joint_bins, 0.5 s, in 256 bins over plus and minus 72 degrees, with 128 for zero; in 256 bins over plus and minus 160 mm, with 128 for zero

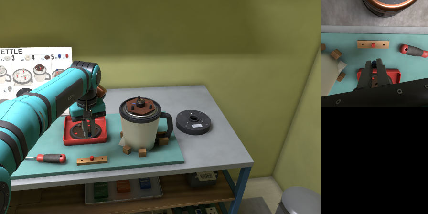R joints 43 -13 114 0 78 -33, 401 -313 138, 0 0 -100, 17 99 0, 11. Base. Camera -412 10 811, 67 -51 -54, -57 -82 7

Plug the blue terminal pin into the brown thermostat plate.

137 137 103 128 144 106 0 128 128 128
